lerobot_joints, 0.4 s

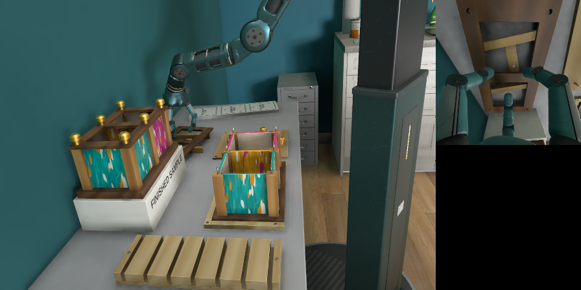R joints -30 27 53 -28 -51 -128, 525 218 66, -2 5 -100, -99 15 3, 60, tips 0 -38 153, 33 19 152, -33 19 153. Torso joints 833. Base. Camera -445 969 525, 66 -63 -40, -72 -68 -11
{"j1.pos": -29.8, "j2.pos": 26.9, "j3.pos": 53.3, "j4.pos": -27.7, "j5.pos": -50.8, "j6.pos": -128.3, "grip.pos": 41, "thumb_x.pos": 0.0, "thumb_y.pos": -38.4, "thumb_z.pos": 152.7, "index_x.pos": 33.2, "index_y.pos": 19.2, "index_z.pos": 152.4, "middle_x.pos": -33.2, "middle_y.pos": 19.2, "middle_z.pos": 152.5, "t1.pos": 832.6, "forward.pos": 0.0, "left.pos": 0.0, "turn_left.pos": 0.0}

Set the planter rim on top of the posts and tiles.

{"j1.pos": -29.9, "j2.pos": 26.8, "j3.pos": 52.8, "j4.pos": -28.3, "j5.pos": -50.3, "j6.pos": -127.4, "grip.pos": 41, "thumb_x.pos": 0.0, "thumb_y.pos": -38.5, "thumb_z.pos": 152.7, "index_x.pos": 33.3, "index_y.pos": 19.3, "index_z.pos": 152.3, "middle_x.pos": -33.3, "middle_y.pos": 19.3, "middle_z.pos": 152.4, "t1.pos": 832.6, "forward.pos": 0.0, "left.pos": 0.0, "turn_left.pos": 0.0}
